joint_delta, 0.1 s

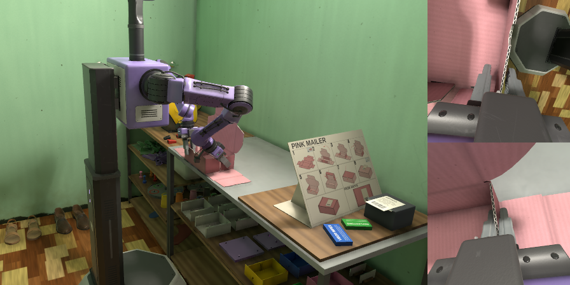R joints 86 27 47 119 -140 -84 149, 448 -92 37, 69 2 -73, 2 -100 -1, 6. L joints 92 42 54 126 -96 -56 14, 333 82 55, 0 -24 -97, -100 0 0, 26. Torso joints 779. Base. Camera -386 -1506 649, 45 84 -30, 89 -46 4

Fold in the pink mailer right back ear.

R482493495488477477525494 L553562513548572462484500 T501 B500500500
